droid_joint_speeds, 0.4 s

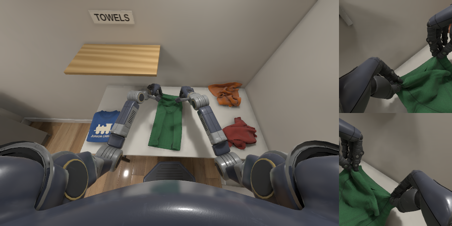R joints 21 17 -39 85 9 -42 16, 584 -78 80, 27 23 -93, 95 9 29, 0, tips 15 39 124, 17 53 126, 4 52 125, -12 47 122, -28 49 109. L joints 20 23 -37 78 30 -42 -7, 599 62 81, 21 -29 -93, -91 30 -30, 0, tips 15 -40 124, 24 -49 125, 4 -52 126, -12 -47 122, -28 -49 109. Torso joints 630. Base. Head 0 60. Camera 101 0 694, 50 0 -87, 0 -100 0

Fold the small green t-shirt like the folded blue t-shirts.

[0.09, -0.38, 0.01, 0.52, -0.18, -0.09, -0.11, 1.00, 0.000, 0.000, 0.000, 0.000, 0.000, 0.000, 0.000, 0.000, 0.000, 0.000, 0.000, 0.000, 0.000, 0.000, 0.000, 0.19, -0.36, 0.02, 0.56, -0.07, -0.18, -0.13, 1.00, 0.000, 0.000, 0.000, 0.000, 0.000, 0.000, 0.000, 0.000, 0.000, 0.000, 0.000, 0.000, 0.000, 0.000, 0.000, 0.000, 0.000, 0.000, 0.000, 0.00, 0.00]
